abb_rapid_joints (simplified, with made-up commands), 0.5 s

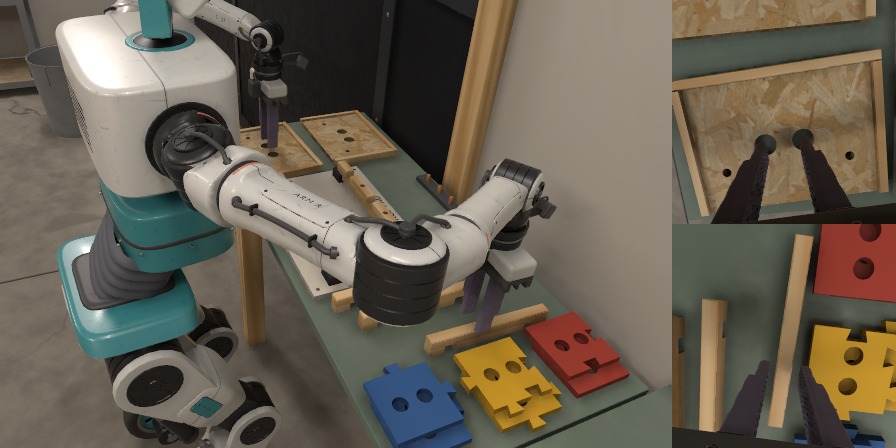R joints 107 75 -114 102 -87 82 -146, 420 -427 51, 0 0 -100, -15 -99 0, 34. L joints 111 66 -122 121 -89 75 -130, 376 300 33, 0 0 -100, -6 -100 0, 37. Torso joints 317. Base. Camera -125 -842 707, 42 68 -60, 87 -50 5
T_ROB_R: MoveAbsJ [107.1,75.4,-113.8,101.9,-87.1,82.1,-145.9], v10, fine, tool0;
T_ROB_R: g_MoveTo 33.6;
T_ROB_L: MoveAbsJ [110.5,66.3,-121.6,121.3,-89.5,75.2,-130.5], v10, fine, tool0;
T_ROB_L: g_MoveTo 36.8;
Set_torso [317.3];
Set_base [0.0,0.0,0.0];

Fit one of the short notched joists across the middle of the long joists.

T_ROB_R: MoveAbsJ [103.8,74.9,-114.7,101.5,-88.6,78.3,-145.6], v60, fine, tool0;
Set_base [0.1,0.0,0.0];
